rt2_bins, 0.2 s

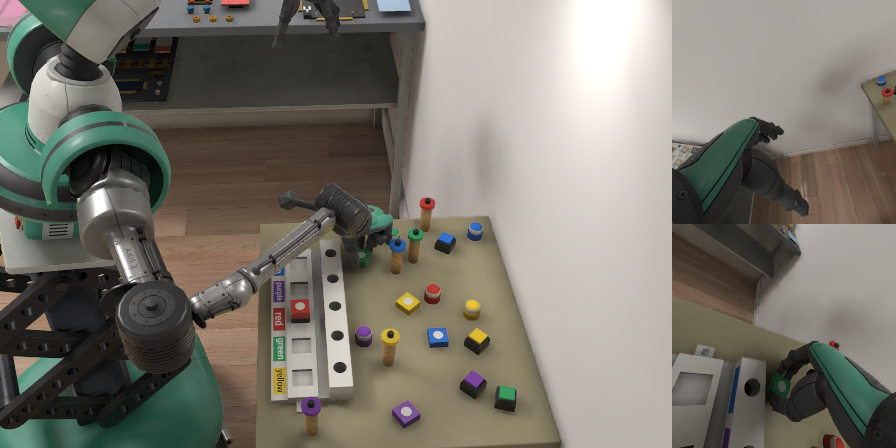R 475 -341 25, 5 -4 -100, 74 67 1, 27, tips 15 24 124, 24 67 125, 6 66 125, -10 40 66, -21 39 59. L 513 -16 287, 0 0 -100, -100 0 0, 96, tips 15 12 123, 21 -106 124, 4 -106 125, -13 -107 122, -28 -104 102. Base. Camera 27 -1178 960, 32 67 -67, 91 -42 1

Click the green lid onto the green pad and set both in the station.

0 125 117 149 127 128 115 225 128 133 126 128 125 127 128 125 127 128 128 127 128 128 127 128 128 128 128 128 128 0 128 128 128 128 128 128 128 128 128 128 128 128 128 128 128 128 128 128
